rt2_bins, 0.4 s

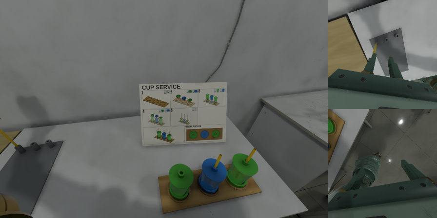R 324 -335 236, 0 -1 -100, -4 -100 1, 102. L 217 773 226, 2 -3 -100, 16 -99 3, 34. Base. Head 27 37. Camera 183 40 538, 71 36 -60, 46 -89 0

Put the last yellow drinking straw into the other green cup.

0 128 128 128 128 128 128 19 120 146 122 128 128 128 176 128 128 128 128 128
